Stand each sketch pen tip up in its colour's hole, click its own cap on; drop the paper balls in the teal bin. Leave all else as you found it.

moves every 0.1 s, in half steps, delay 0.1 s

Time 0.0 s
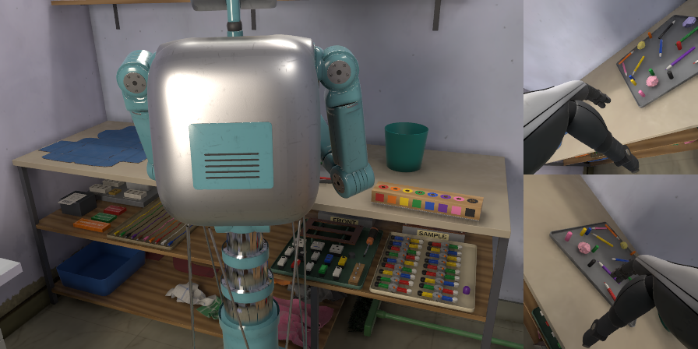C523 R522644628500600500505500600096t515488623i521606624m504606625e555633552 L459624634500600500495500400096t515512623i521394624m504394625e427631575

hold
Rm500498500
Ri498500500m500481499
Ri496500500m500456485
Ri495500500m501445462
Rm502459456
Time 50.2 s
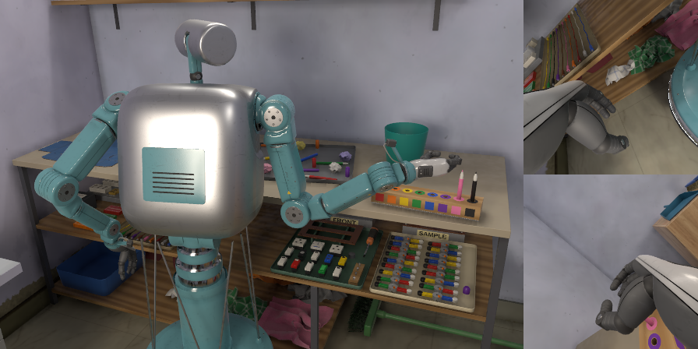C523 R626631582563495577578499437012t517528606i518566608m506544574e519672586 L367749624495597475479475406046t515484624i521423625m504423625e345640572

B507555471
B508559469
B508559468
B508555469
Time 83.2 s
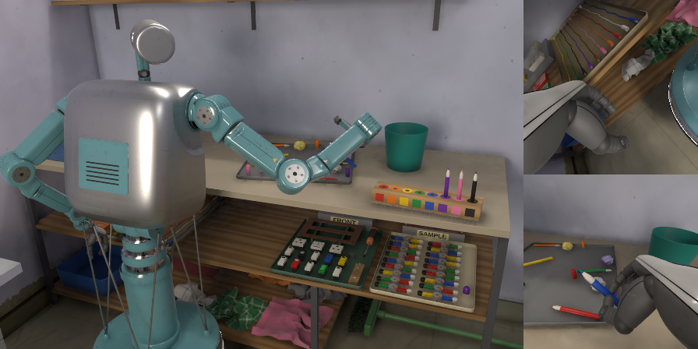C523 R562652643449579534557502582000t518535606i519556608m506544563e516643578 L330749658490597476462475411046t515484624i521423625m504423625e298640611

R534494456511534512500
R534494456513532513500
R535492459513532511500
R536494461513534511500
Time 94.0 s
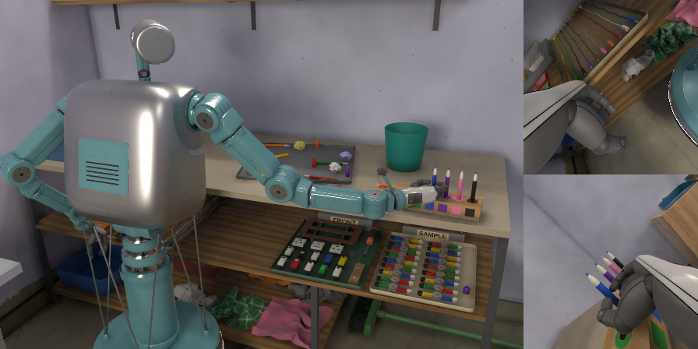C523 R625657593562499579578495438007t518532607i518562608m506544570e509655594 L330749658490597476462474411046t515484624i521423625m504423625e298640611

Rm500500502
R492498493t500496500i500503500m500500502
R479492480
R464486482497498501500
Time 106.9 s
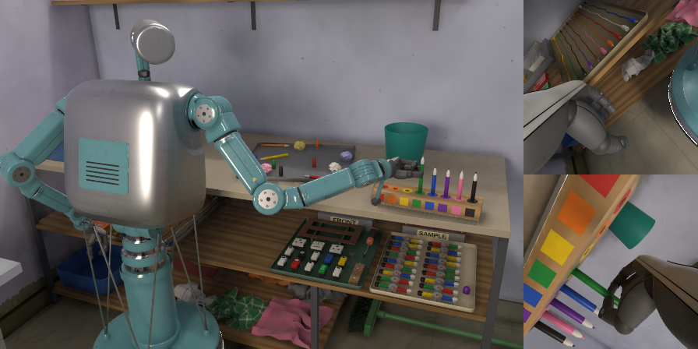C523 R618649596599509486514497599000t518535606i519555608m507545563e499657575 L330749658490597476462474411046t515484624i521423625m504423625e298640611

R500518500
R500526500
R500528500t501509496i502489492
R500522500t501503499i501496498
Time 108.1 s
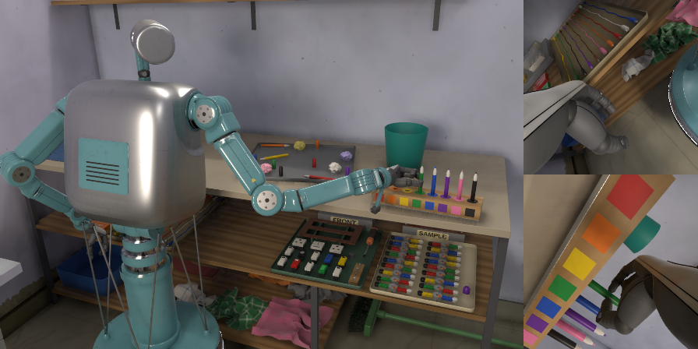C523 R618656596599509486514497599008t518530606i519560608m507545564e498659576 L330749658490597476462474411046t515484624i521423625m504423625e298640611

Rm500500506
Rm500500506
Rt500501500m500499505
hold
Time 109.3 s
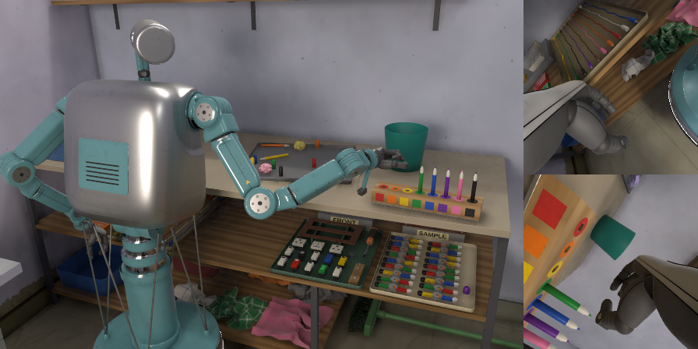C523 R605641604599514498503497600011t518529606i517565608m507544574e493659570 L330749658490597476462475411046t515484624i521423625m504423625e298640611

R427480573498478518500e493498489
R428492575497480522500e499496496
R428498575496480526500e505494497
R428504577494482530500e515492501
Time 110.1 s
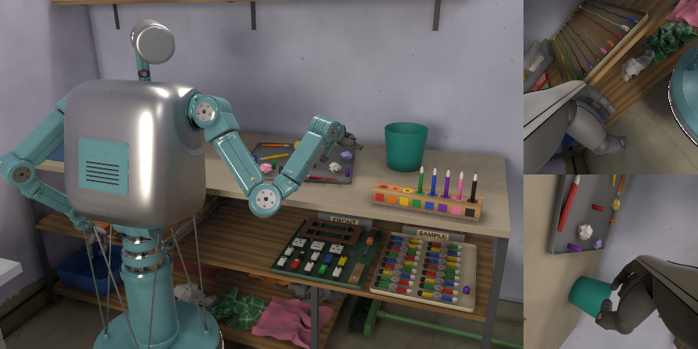C523 R571641639582553520477499597011t518529606i517565608m507544574e497655569 L330749658490597476462475411046t515484624i521423625m504423625e298640611

R432512576490490535500
R434512577490492535500e548480533
R434514577490492537500e549478542
R434514577490492537500e549476544
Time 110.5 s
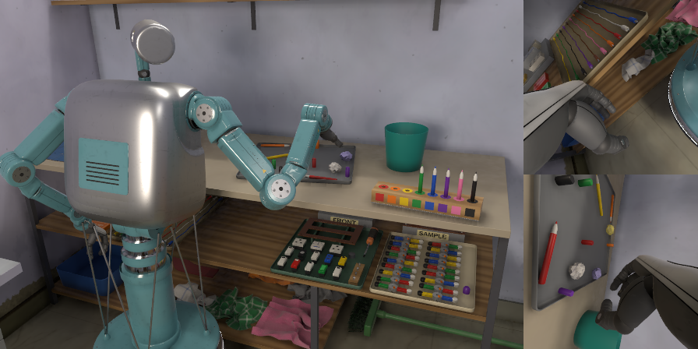C523 R558644654567571520471499596011t518529606i517565608m507544574e505652574 L330749658490597476462474411046t515484624i521423625m504423625e298640611

R434516577489494534500e547474549
R433516579489496532500e540478556
R433516579490496530500e534482562
R432516576490496528500e525490570
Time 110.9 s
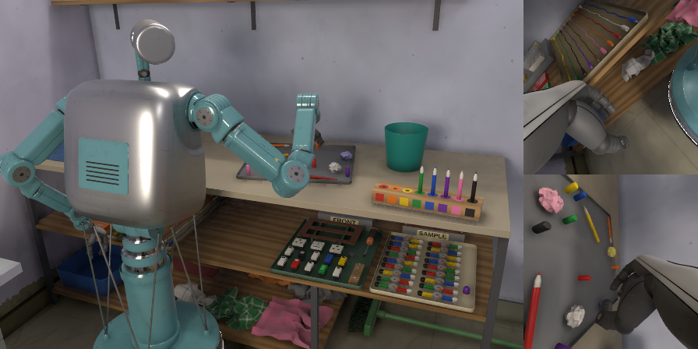C523 R543648670547587515468500595011t518529606i517565608m507544574e515647584 L330749658490597476462474411046t515484624i521423625m504423625e298640611

R432518578492496529500e514498577
R431518580493498527500e502504583
R432520578492498525500e490508585
R432522578493498521500e482512585
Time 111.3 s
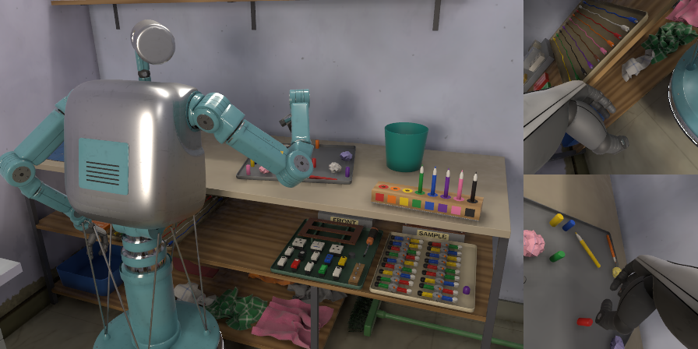C523 R528652687528596510466500594011t518529606i517565608m507544574e518645601 L330749658490597476462474411046t515484624i521423625m504423625e298640611

R432524578494498519500
R432526576494498517500
R436530571497500516500
R446536560497500514500
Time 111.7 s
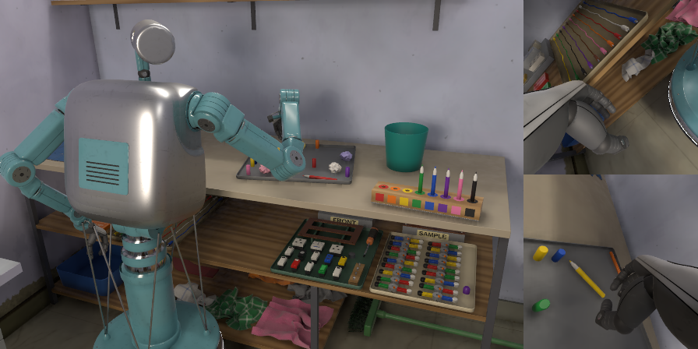C523 R513658704514599504465501594011t518529606i517565608m507544574e514648619 L330749658490597476462474411046t515484624i521423625m504423625e298640611

R457542547497500509500
R473544529498500506500
R489542513
R499528502501500503500
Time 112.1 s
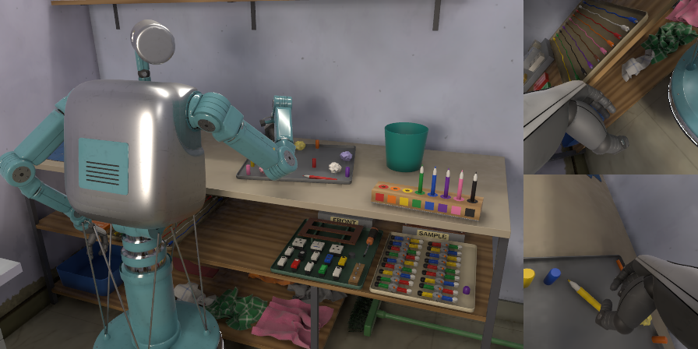C523 R504667712508600502466501594011t518529606i517565608m507544574e508650627 L330749658490597476462474411046t515484624i521423625m504423625e298640611

hold
hold
hold
R498514499500498500500
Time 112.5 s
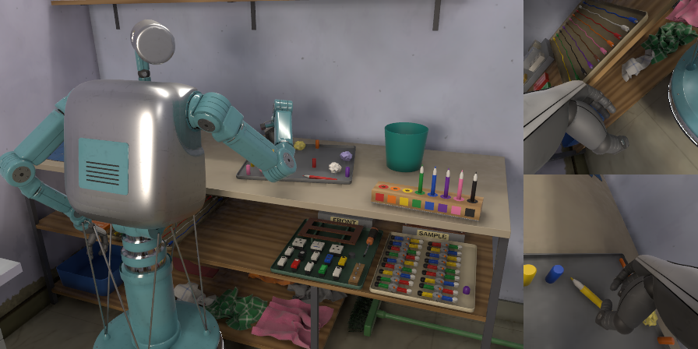C523 R504669712507600503466500594011t518529606i517565608m507544574e507652626 L330749658490597476462474411046t515484624i521423625m504423625e298640611

R499528497
R499532497
R498530499
R499524502
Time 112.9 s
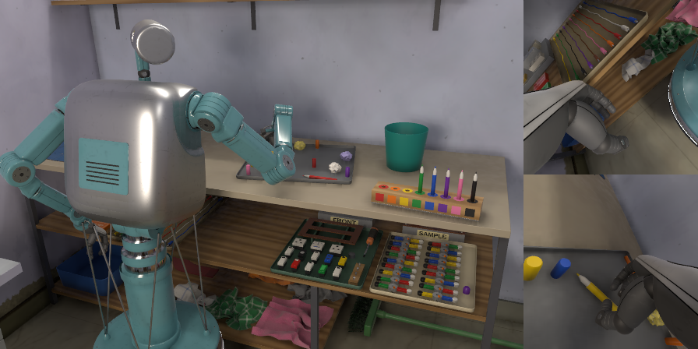C523 R504674712507600503465500594011t518529606i517565608m507544574e506653624 L330749658490597476462474411046t515484624i521423625m504423625e298640611

R500518500
R500510500
R500506500
hold
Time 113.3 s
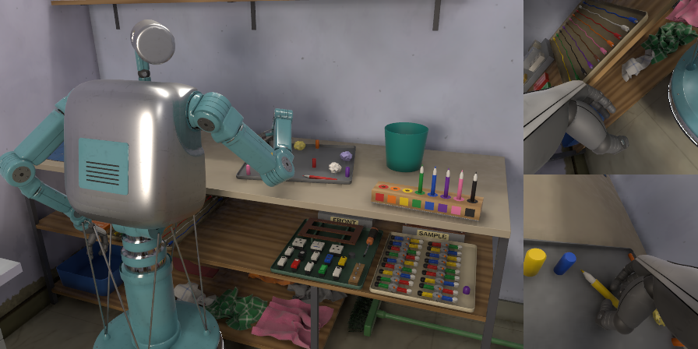C523 R504678712507600503465500594011t518529606i517565608m507544574e505654623 L330749658490597476462474411046t515484624i521423625m504423625e298640611

hold
Rt500503500i500497500
Rt500505500i501495500
hold
Ri501495500
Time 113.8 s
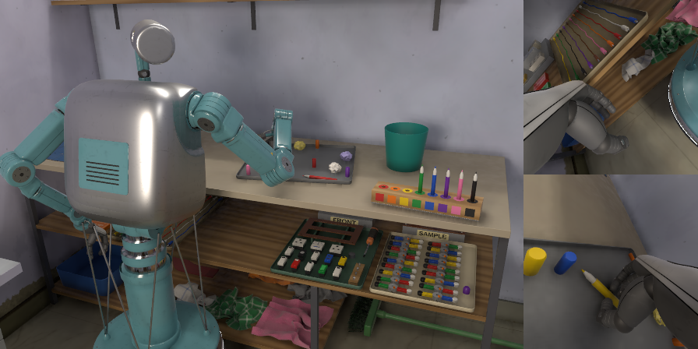C523 R504678712507600503465500594005t518532606i518561608m507544574e505654623 L330749658490597476462474411046t515484624i521423625m504423625e298640611

Ri500495500
Rt500501500i500495500
Rt500502500i501495500
Rt500501499i500498499
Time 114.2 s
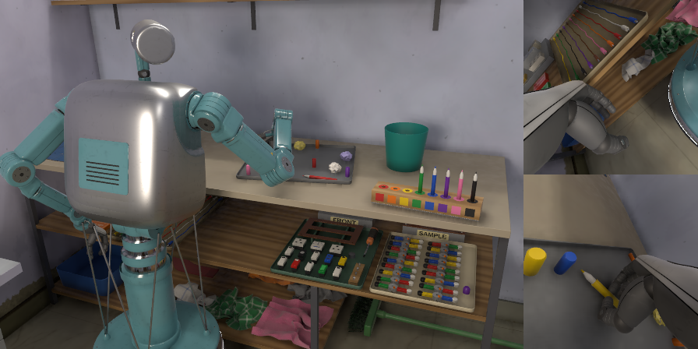C523 R504678712507600503465500594002t518534607i518557608m507544574e505654623 L330749658490597476462474411046t515484624i521423625m504423625e298640611

Rt500506496i501494496m500500498
Rt501512493i502489492m500500497
Rt502513493i503488492m500500497
Rt501514493i502487492m500500497
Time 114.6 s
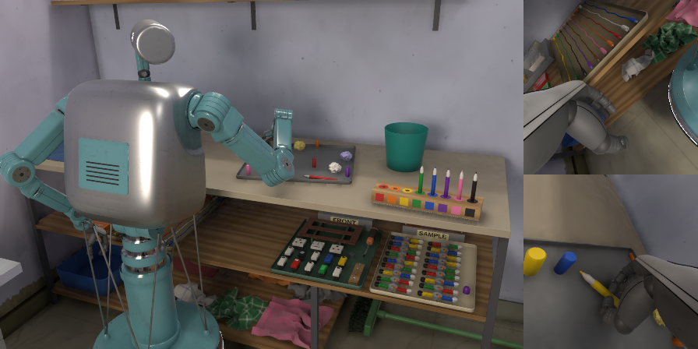C523 R504678712507600503465500594000t518535605i520556608m507544572e505654623 L330749658490597476462474411046t515484624i521423625m504423625e298640611

Rt502513494m500500497
Rm500500497
Ri502486492m500500497
R501498498
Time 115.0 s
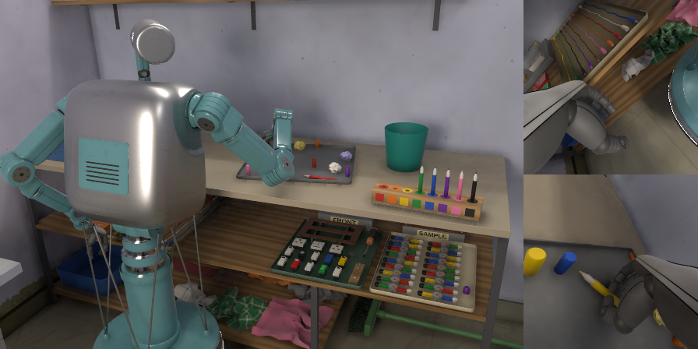C523 R504678712507600503465500594000t518535606i520556608m507544568e505654623 L330749658490597476462474411046t515484624i521423625m504423625e298640611

R503480491499504502500m500500497
R509464480498508506500
R517460461497516509500m500500497
R525468445496524513500
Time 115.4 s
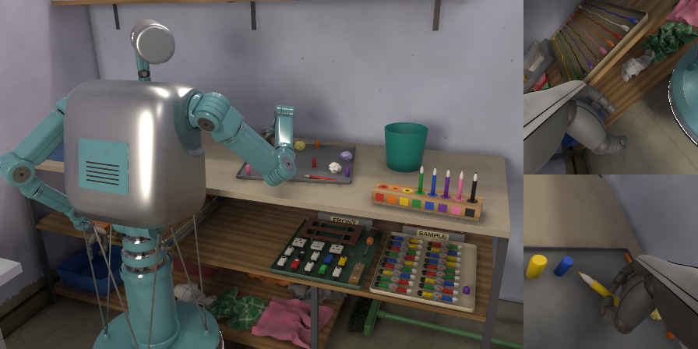C523 R505673709504600502469500595000t518535606i519556608m507544565e507654622 L330749658490597476462474411046t515484624i521423625m504423625e298640611

R529476434496530518500e508508452
R529480432496532520500i502487491m500501499e503510448
R529482432496532520500
R530482434497530520500
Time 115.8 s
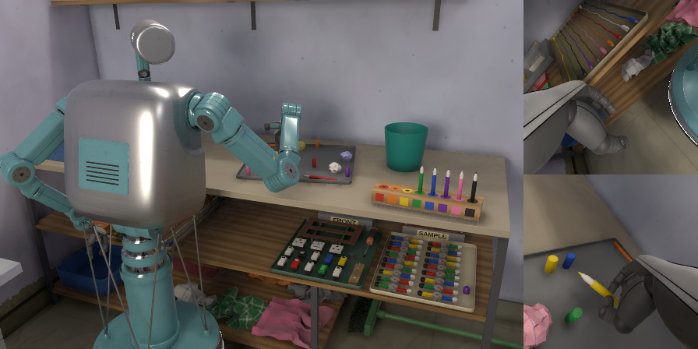C523 R511667695491600499491500600000t518535606i519556608m507545563e508655612 L330749658490597476462475411046t515484624i521423625m504423625e298640611

R532486437500530519500
R532486437500532519500
R531486439500532519500
R530488441502530520500
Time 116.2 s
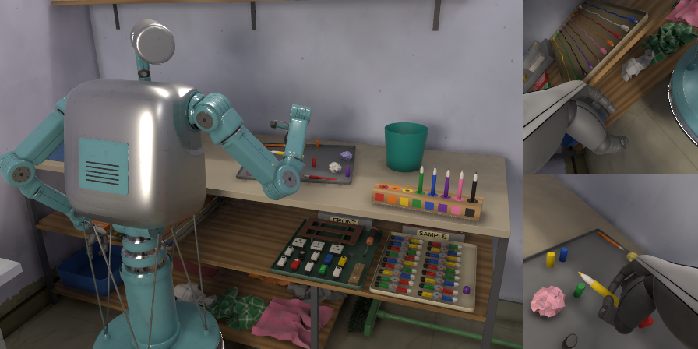C523 R518664679475597504517500598000t518535606i519555608m507545563e508656597 L330749658490597476462475411046t515484624i521423625m504423625e298640611

R532490441504530518500
R534490442504532518500e476514465
R534488444504532518500
R533490446506530519500
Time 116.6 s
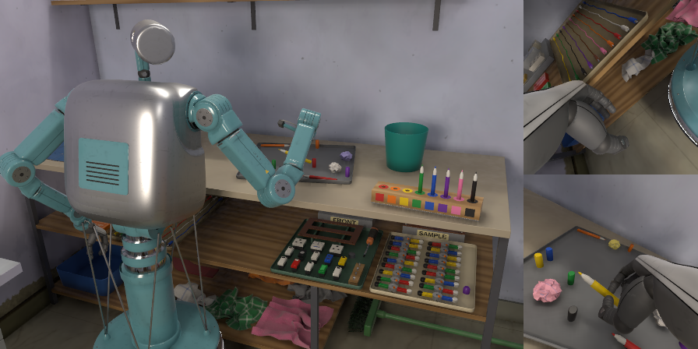C523 R524661669465593514537500593000t518535606i519555608m507545563e504658590 L330749658490597476462475411046t515484624i521423625m504423625e298640611

R535490446507530517500
R536490449508532515500
R536490449509532516500
R536490449511530516500
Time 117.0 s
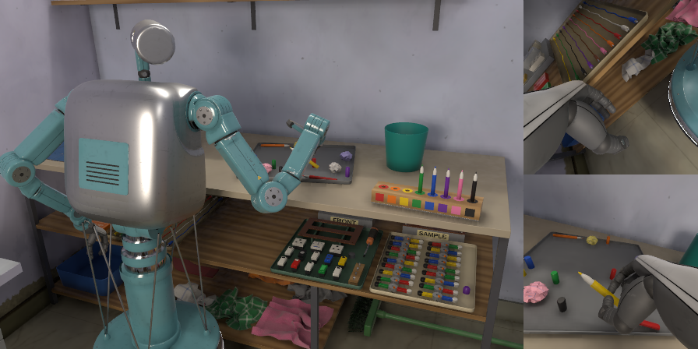C523 R531659658458586529558501581000t518535606i519555608m507545563e498661584 L330749658490597476462475411046t515484624i521423625m504423625e298640611

R537492451512530515500
R539492454513532513500
R539490454513532513500
R539490454513532513500
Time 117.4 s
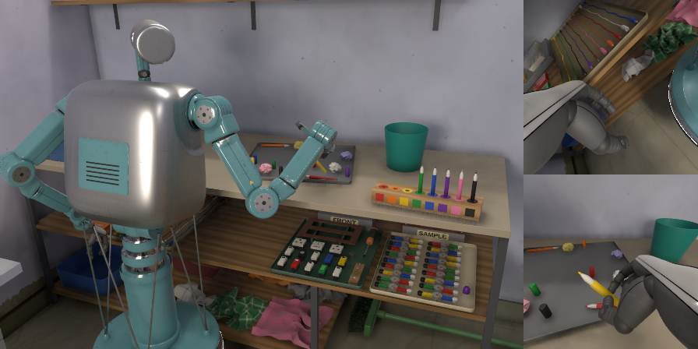C523 R540656646459577549577501564000t518535606i519555608m507545563e492663580 L330749658490597476462475411046t515484624i521423625m504423625e298640611

R541492455515530511500
R542492457516530510500e483510507
R543492460516532510500
R543492460516532510500
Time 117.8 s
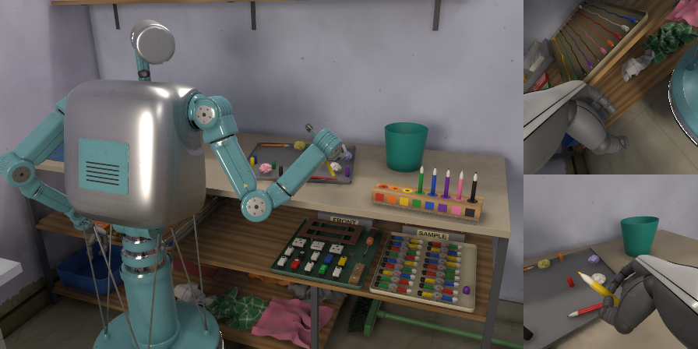C523 R548654639465568564588501547000t518535606i519555608m507545563e489665580 L330749658490597476462475411046t515484624i521423625m504423625e298640611

R543492460516532508500
R544492462517532506500
R546494463518532504500
R546492463520532504500
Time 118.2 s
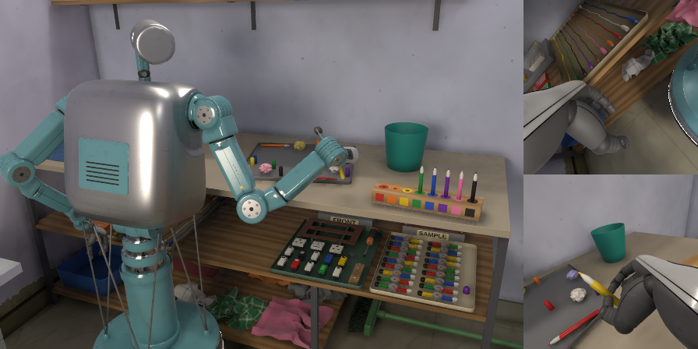C523 R558652630479557579597502525000t518535606i519555608m507545563e487666582 L330749658490597476462474411046t515484624i521423625m504423625e298640611

R546492465520532504500
R547494465518532502500
R549492466519532500500
R549492466519532500500
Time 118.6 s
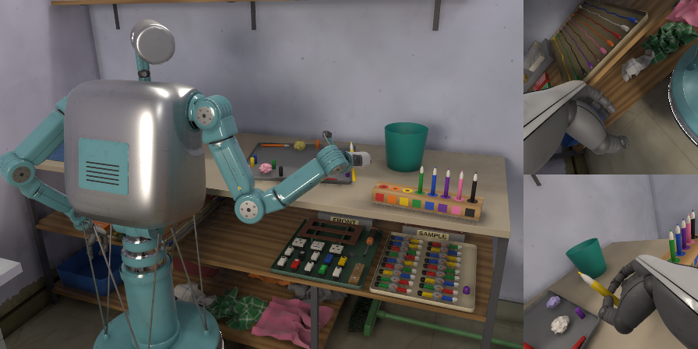C523 R569650623498544590600502501000t518535606i519555608m507545563e485668585 L330749658490597476462475411046t515484624i521423625m504423625e298640611

R551494468518532497500e504504533
R553494469518532497500e507504536
R553492467518532496500e509502535
R555492468518532496500
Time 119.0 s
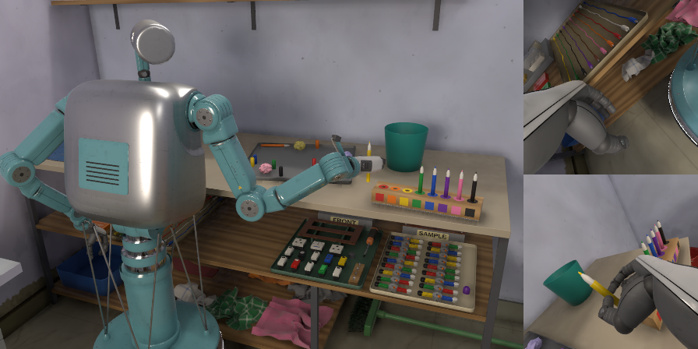C523 R581647616520531593598502478000t518535606i519555608m507545563e486668591 L330749658490597476462474411046t515484624i521423625m504423625e298640611

R557494468519532494500
R559494469517532493500
R561496470517532493500
R561496470515532492500
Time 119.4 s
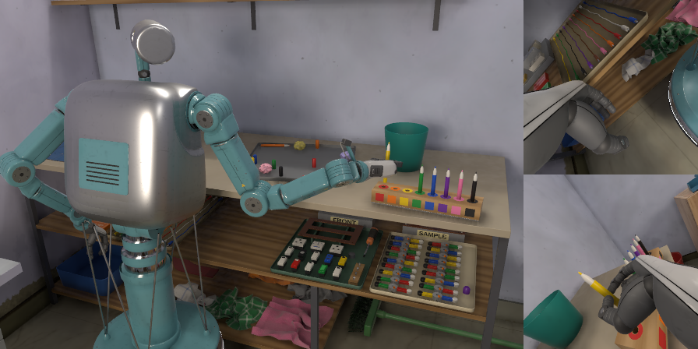C523 R595646609542517589590503457000t518535606i519555608m507545563e490668598 L330749658490597476462474411046t515484624i521423625m504423625e298640611

R556500472513528492500
R548506476511524491500
R535516482508518494500
R523522489505510497500
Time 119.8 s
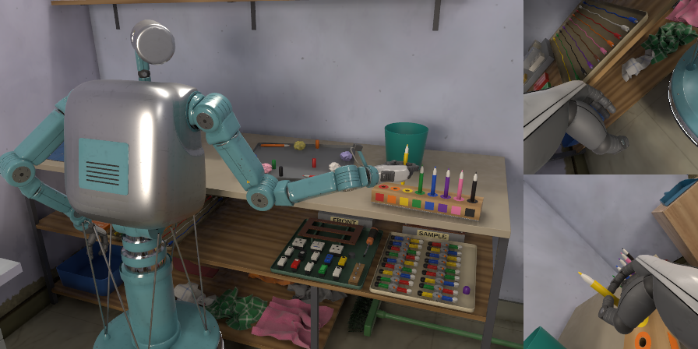C523 R607646603559506581581502441000t518535606i519555608m507545563e494666604 L330749658490597476462474411046t515484624i521423625m504423625e298640611

R510516495t502513494i502486490
R503506499500502500500
hold
hold
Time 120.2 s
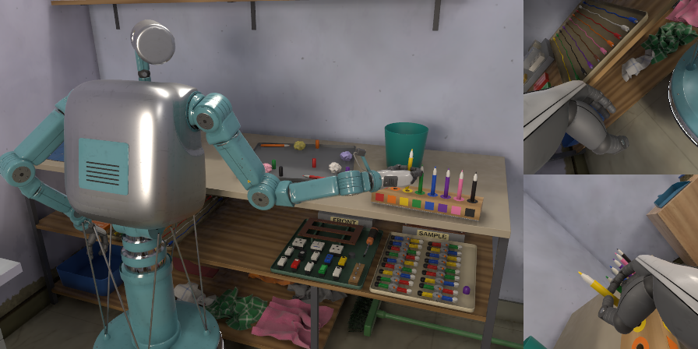C523 R609649601562504579579503438000t518535606i520555608m507545563e495665605 L330749658490597476462474411046t515484624i521423625m504423625e298640611

hold
R497502501504500499500
R497506501508500501500
R499508502
R500508500
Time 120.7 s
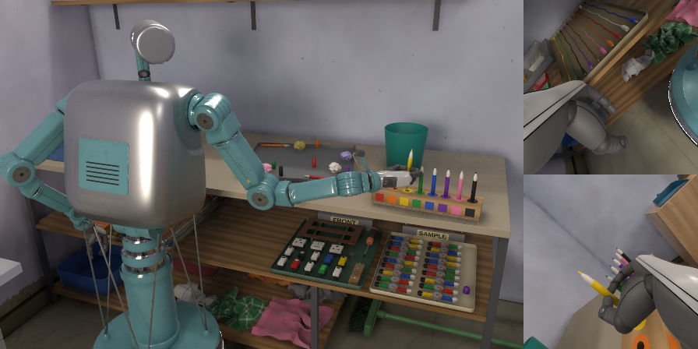C523 R609649602562502579579505438000t518535606i520555608m507545563e495665606 L330749658490597476462474411046t515484624i521423625m504423625e298640611

R500506500
R500506500
R500508500
R500508500
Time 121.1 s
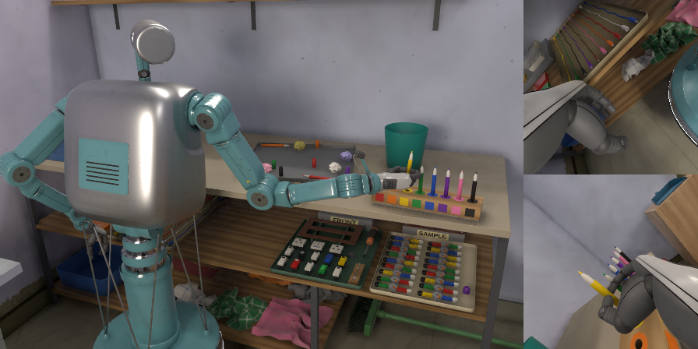C523 R609650602562502579578505438000t519535606i520555608m507545563e494665606 L330749658490597476462474411046t515484624i521423625m504423625e298640611

R500508500
R500508500
R500508500
R500500500
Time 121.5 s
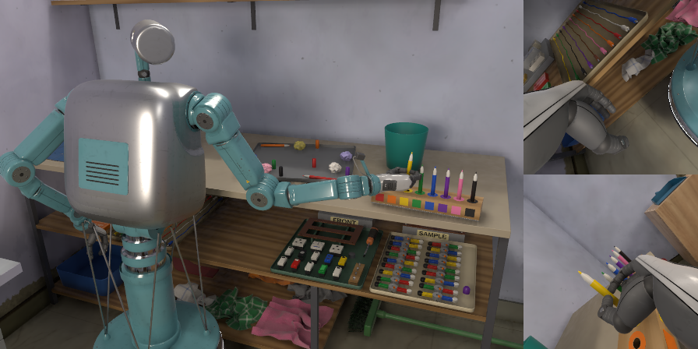C523 R609651602562501579578505438000t519535606i520555608m507545563e494666605 L330749658490597476462475411046t515484624i521423625m504423625e298640611

hold
hold
hold
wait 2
R499496502
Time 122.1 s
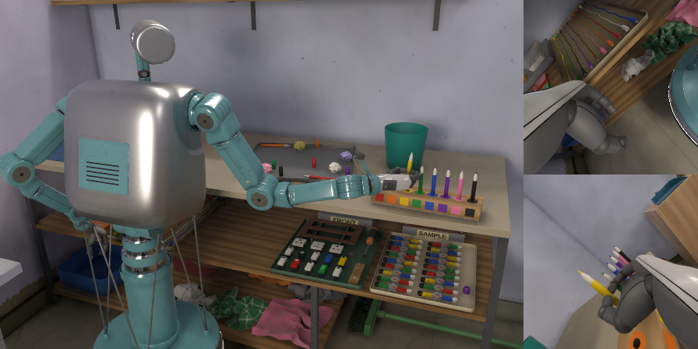C523 R609651602562502579579505438000t519535606i520555608m507545563e494666605 L330749658490597476462475411046t515484624i521423625m504423625e298640611

R499492502
R500490500
R500492500
R500494500
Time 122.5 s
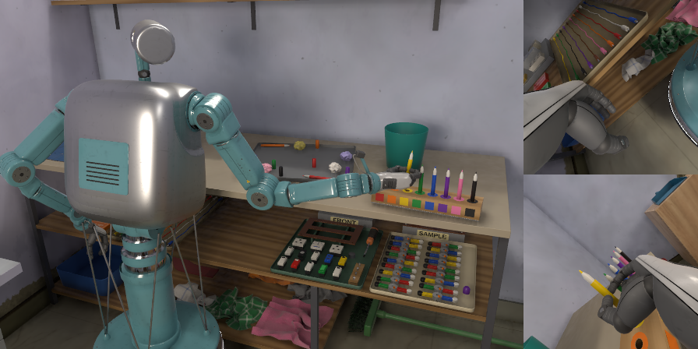C523 R609650602562502579579505438000t519535606i520555608m507545563e494665606 L330749658490597476462474411046t515484624i521423625m504423625e298640611

hold
hold
hold
R501500498499500497500
R501502498496500492500
